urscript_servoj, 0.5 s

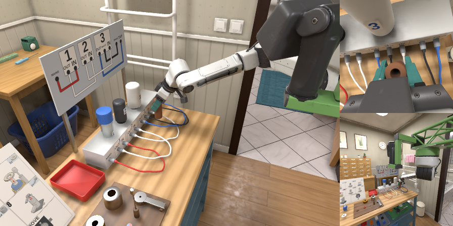R joints 69 80 -109 100 54 -50 45, 920 -223 99, 49 0 -87, 0 -100 0, 39. Torso joints 454. Base. Camera 519 604 712, 30 -75 -58, -93 -37 0
servoj([1.2066, 1.3887, -1.9079, 1.7449, 0.9510, -0.8730, 0.7902])
rq_move(149)
set_torso([0.454])
set_base([0.000, 0.000, 0.0000])

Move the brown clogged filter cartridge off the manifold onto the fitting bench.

servoj([1.1972, 1.3225, -1.9348, 1.6927, 0.8838, -0.8471, 0.7867])
rq_move(165)
set_base([0.000, 0.000, 0.0003])
